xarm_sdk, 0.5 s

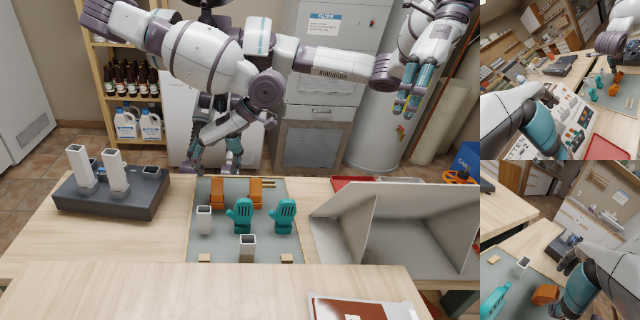R 691 138 134, 0 0 -100, 16 -99 0, 68, tips 21 14 153, 34 102 155, 10 102 155. L 621 574 354, 1 0 -100, -91 42 0, 119, tips 22 14 152, 30 -130 154, 6 -130 154. Base. Camera 1287 248 608, -80 -7 -59, -12 99 5
right.set_servo_cartesian([690.8, 137.7, 133.9, 179.8, 0.2, 9.0])
right.set_gripper_position(484)
right.move_thumb(21.2, 13.9, 153.1)
right.move_index(34.0, 102.1, 154.6)
right.move_middle(9.5, 101.9, 154.5)
left.set_servo_cartesian([621.2, 573.9, 353.7, -179.8, 0.3, -114.7])
left.set_gripper_position(850)
left.move_thumb(21.5, 13.7, 151.9)
left.move_index(29.9, -129.7, 153.6)
left.move_middle(5.8, -130.2, 154.5)
base.move(0.0, 0.0, 0.0)

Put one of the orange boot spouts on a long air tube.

right.set_servo_cartesian([690.2, 138.1, 120.8, 180.0, 0.1, 8.7])
right.set_gripper_position(487)
right.move_thumb(21.3, 13.2, 153.1)
right.move_middle(9.5, 102.0, 154.5)
left.set_servo_cartesian([621.0, 573.5, 354.1, -179.7, 0.3, -114.7])
base.move(0.1, -0.1, 0.0)
